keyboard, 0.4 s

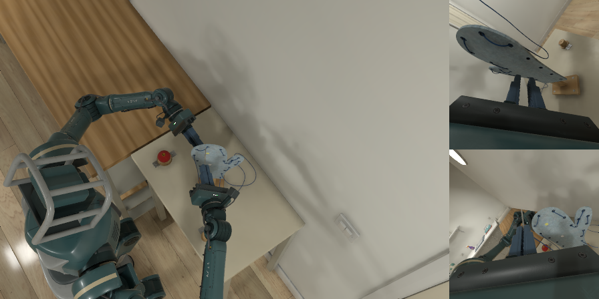R -18 1359 568, -19 19 96, 84 53 6, 2. L -45 1529 731, 60 30 -74, -42 91 2, 15. Base. Camera 1754, 3 91 42, 100 -3 0

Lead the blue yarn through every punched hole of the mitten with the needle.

R> a14 f87 w8 k5 j7 x2 L> a1 s12
